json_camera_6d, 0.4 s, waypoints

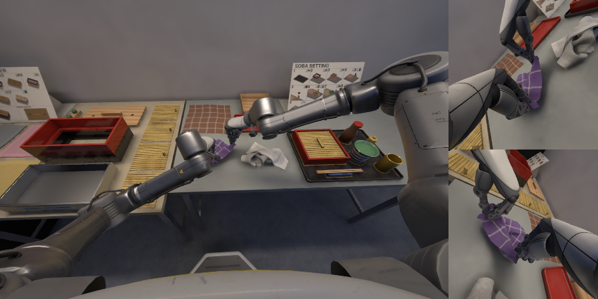R 45 -43 742, 2 60 80, -89 -35 29, 0, tips 19 51 134, 28 57 136, 6 48 132, -11 51 131. L -67 37 702, -4 63 77, -26 74 -62, 0, tips 17 -42 134, 26 -56 136, 6 -56 135, -11 -52 132. Base. Head -3 50. Camera 1451, 0 -64 -77
{"right": {"position": [0.045, -0.043, 0.742], "rotation": [-0.452, 0.718, -0.529, -0.892, -0.347, 0.290], "gripper": 0.000, "thumb": [0.019, 0.051, 0.134], "index": [0.028, 0.057, 0.136], "middle": [0.006, 0.048, 0.132], "ring": [-0.011, 0.051, 0.131]}, "left": {"position": [-0.067, 0.037, 0.702], "rotation": [0.966, 0.222, -0.135, -0.257, 0.741, -0.620], "gripper": 0.000, "thumb": [0.017, -0.042, 0.134], "index": [0.026, -0.056, 0.136], "middle": [0.006, -0.056, 0.135], "ring": [-0.011, -0.052, 0.132]}, "base": [0.000, 0.000, 0.000], "head": [-0.051, 0.873]}

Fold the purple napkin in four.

{"right": {"position": [0.045, -0.043, 0.742], "rotation": [-0.452, 0.718, -0.530, -0.892, -0.348, 0.290], "gripper": 0.000, "thumb": [0.023, 0.082, 0.119], "index": [0.020, 0.035, 0.127], "middle": [0.005, 0.045, 0.131], "ring": [-0.011, 0.051, 0.131]}, "left": {"position": [-0.078, 0.027, 0.695], "rotation": [0.904, 0.349, -0.248, -0.427, 0.694, -0.579], "gripper": 0.000, "thumb": [0.018, -0.053, 0.131], "index": [0.023, -0.047, 0.133], "middle": [0.006, -0.052, 0.133], "ring": [-0.011, -0.052, 0.132]}, "base": [0.000, 0.000, 0.000], "head": [-0.050, 0.873]}
